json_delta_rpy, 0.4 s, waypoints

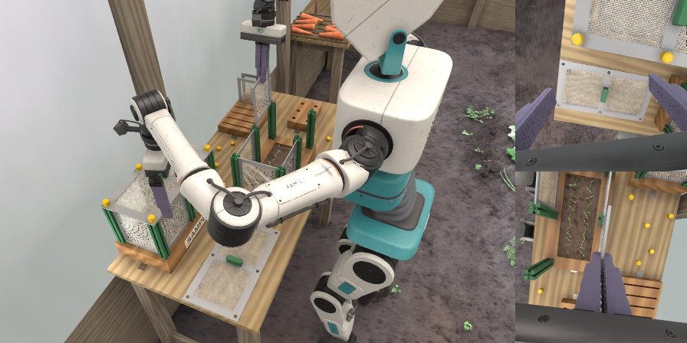R 459 -82 369, -2 19 -98, 99 10 0, 3. L 450 400 307, 0 0 -100, 42 -91 0, 128. Base. Camera -82 867 1025, 37 -61 -70, -87 -48 -4

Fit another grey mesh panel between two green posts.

{"right": {"position": {"x": 0.6, "y": -9.4, "z": -101.3}, "rotation": {"roll": 4.1, "pitch": 0.3, "yaw": -0.1}, "grip": 0.00}, "left": {"position": {"x": -0.1, "y": 0.0, "z": 0.0}}}
